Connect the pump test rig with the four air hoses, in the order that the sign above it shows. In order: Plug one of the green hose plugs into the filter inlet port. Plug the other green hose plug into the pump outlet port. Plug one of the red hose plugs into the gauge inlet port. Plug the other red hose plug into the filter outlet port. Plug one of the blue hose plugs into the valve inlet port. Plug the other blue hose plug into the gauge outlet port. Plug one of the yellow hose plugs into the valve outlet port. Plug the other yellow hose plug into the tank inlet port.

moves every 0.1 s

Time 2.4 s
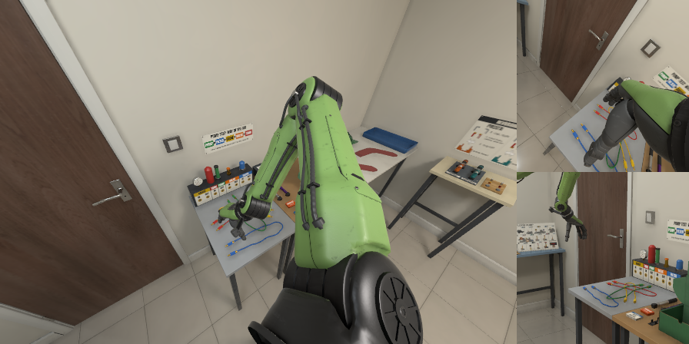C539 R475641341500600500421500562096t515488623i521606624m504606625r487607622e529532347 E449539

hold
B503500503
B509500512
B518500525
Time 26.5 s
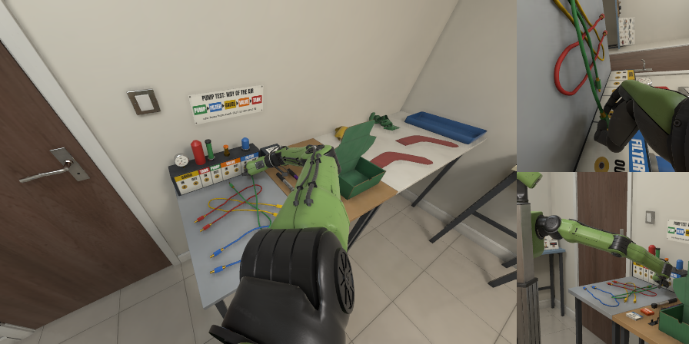C540 R485643420457569559416494446002t518534606i519558608m506545562r490544555e543574348 E431540

R502497506502500483500
R499498505502499478500t500510495i502490493m500500501
R495501502502499477500t500511495i502488493
R494502502502499482500t500513493i502487491
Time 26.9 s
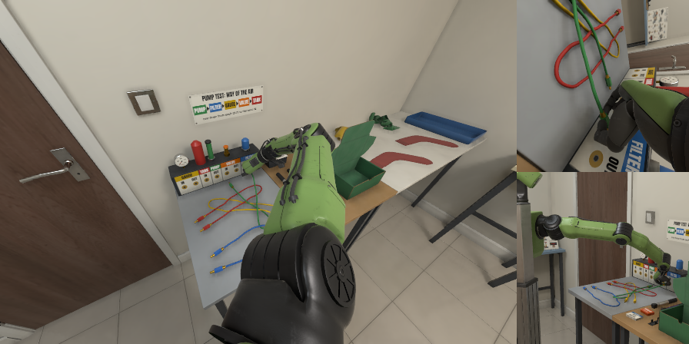C540 R485644422479576561419522445002t518534606i519558607m506545563r490544556e536561352 E431540

R495501502502499489500t501515492i503485490
R497501504503500494500t500512494i502487492m500500499
R498500505503500495500t500508497i501491495r500500499
R498499504503500495500
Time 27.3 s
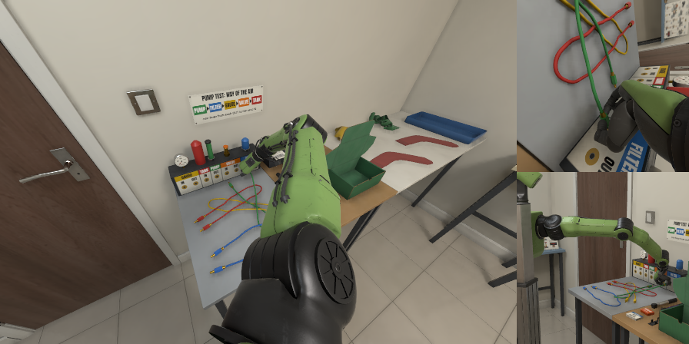C540 R484644424486575564422532446002t518534606i519558608m506545562r490544555e529556354 E431540

R497499505503500494500
R496498505503500494500t500510495i501489493m500500501r500499501
R496498506503500495500t500512494i502487492
R497498506t500514493i503486491
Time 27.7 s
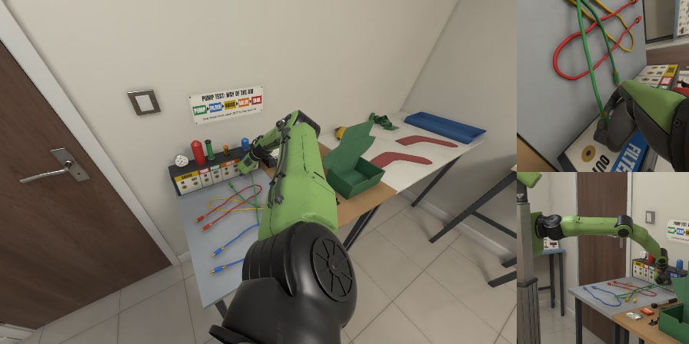C540 R483644426492574567425539447002t519534605i518558607m506545563r490543556e525554355 E431540

Rt500516492i504484490
Rt500518491i504482488
R499498503t500519490i504481487
Rt500518490
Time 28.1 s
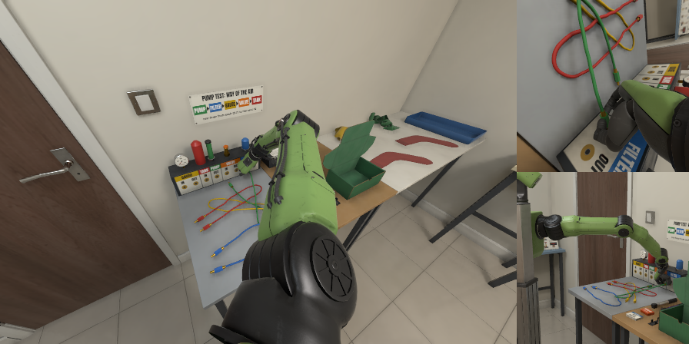C540 R483644426492574567425540447002t520535606i518558608m506545563r490543556e524554355 E431540

R499498502t500511494i503488492
R500499500500500501500t500502499i500497499
R501500497498500503500t500498500i499501500
R502500494495502506500t499497501i497503500
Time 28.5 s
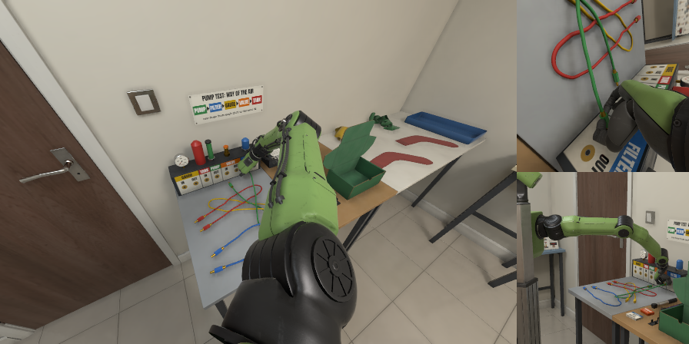C540 R483644425490574566424537447004t520533606i519560608m506545563r490543556e526554355 E431540

R504500492492505509500t500496500i499503499
R506500490489508512500i499503499
R506499491489508511500
R503499495t499500500i500502500m500499505r500498504
